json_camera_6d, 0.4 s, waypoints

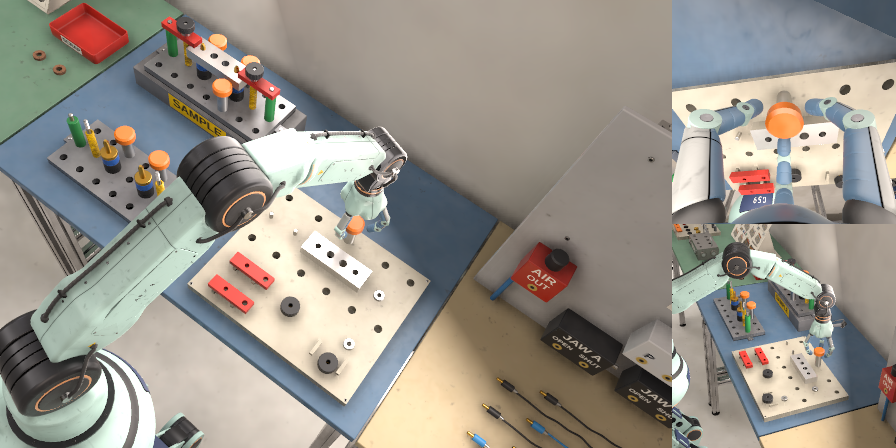R 41 -2 1262, -15 49 86, 30 85 -43, 55, tips 0 -35 146, 31 18 146, -31 18 146. Base. Camera 1149, 16 -49 -86
{"arm": {"position": [0.041, -0.002, 1.262], "rotation": [0.942, -0.189, 0.278, 0.298, 0.850, -0.434], "gripper": 0.055, "thumb": [0.000, -0.035, 0.146], "index": [0.031, 0.018, 0.146], "middle": [-0.031, 0.018, 0.146]}, "base": [0.000, 0.000, 0.000]}

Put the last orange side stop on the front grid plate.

{"arm": {"position": [0.040, -0.002, 1.262], "rotation": [0.942, -0.190, 0.277, 0.299, 0.850, -0.433], "gripper": 0.047, "thumb": [0.000, -0.031, 0.146], "index": [0.027, 0.016, 0.146], "middle": [-0.028, 0.016, 0.146]}, "base": [0.000, 0.000, 0.000]}
